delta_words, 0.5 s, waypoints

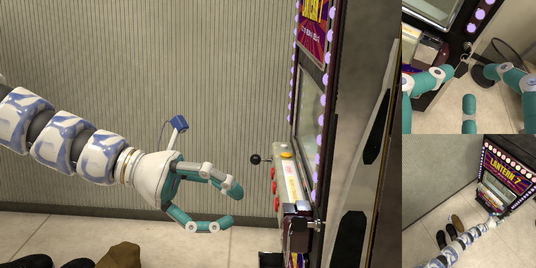R 47 293 568, 94 21 -28, -28 -4 -96, 40, tips 0 -28 146, 24 14 147, -24 14 147. Camera 700, 0 31 95, 100 -1 0

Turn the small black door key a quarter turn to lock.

done
